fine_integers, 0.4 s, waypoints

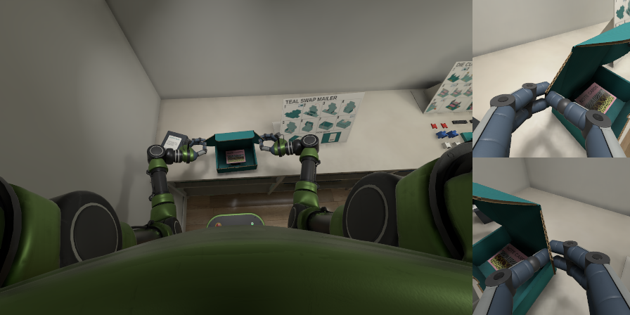R 519 -158 168, 65 60 -47, 68 -73 0, 0, tips 0 -8 143, 12 5 145, -12 7 145. L 513 134 168, 67 -58 -47, -66 -75 0, 0, tips 0 1 142, 12 -9 147, -12 -11 144. Base. Camera 91 -3 978, 39 -2 -92, -6 -100 0
51919,-15795,16827,-22479,-8854,-13501,0,0,-806,14297,1152,474,14482,-1151,730,14488,51322,13364,16821,22698,-8541,13632,0,0,117,14159,1151,-916,14690,-1152,-1143,14371,0,0,0

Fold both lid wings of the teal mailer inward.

49752,-13008,16814,-23661,-7001,-14209,0,0,1153,13225,1151,-1326,13582,-1152,-870,13788,49359,10525,16832,23727,-6960,14318,0,0,-1384,13361,1151,1481,13291,-1151,152,13972,17,0,-1
